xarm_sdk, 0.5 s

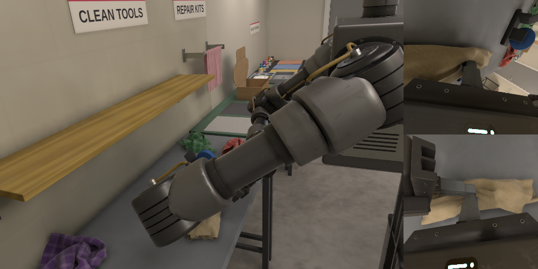R 449 -22 44, 70 11 -71, 15 -99 0, 0. L 478 -18 36, 12 -74 -66, 10 -65 75, 0. Base. Camera 128 759 637, 38 -84 -38, -92 -38 -8
right.set_servo_cartesian([449.2, -22.5, 44.3, 179.9, -45.2, 8.8])
right.set_gripper_position(0)
left.set_servo_cartesian([477.6, -18.1, 35.6, 131.5, 0.0, 9.0])
left.set_gripper_position(0)
base.move(0.0, 0.0, 0.0)

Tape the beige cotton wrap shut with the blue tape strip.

right.set_servo_cartesian([449.6, -23.0, 38.9, 179.9, -45.1, 8.8])
right.set_gripper_position(1)
left.set_servo_cartesian([477.2, -18.3, 30.2, 132.0, 0.2, 9.0])
left.set_gripper_position(3)
